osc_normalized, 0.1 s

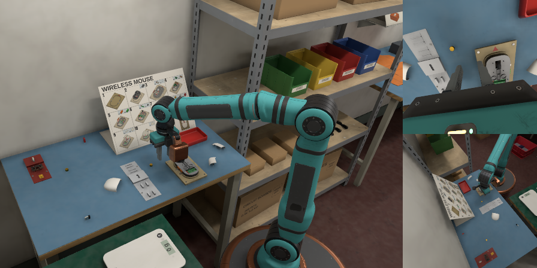R 613 60 870, 0 0 -100, -43 -90 0, 35. Camera -23 1036 1829, 36 -73 -58, -87 -49 8

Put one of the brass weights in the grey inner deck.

[0.047, 0.027, -0.035, 0.000, 0.000, 0.000, 0.53]
